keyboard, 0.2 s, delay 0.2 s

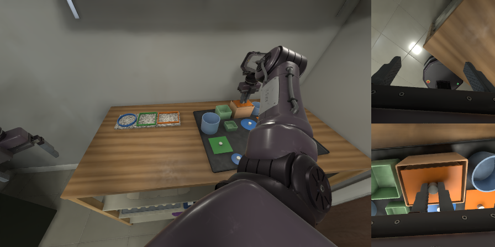R 366 446 659, 0 100 0, 99 0 17, 16. L -492 369 190, 0 100 0, 74 0 67, 110. Base. Head -42 44. Camera 554, 0 70 71, 100 0 0

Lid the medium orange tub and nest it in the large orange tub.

R> f3 s1 x16
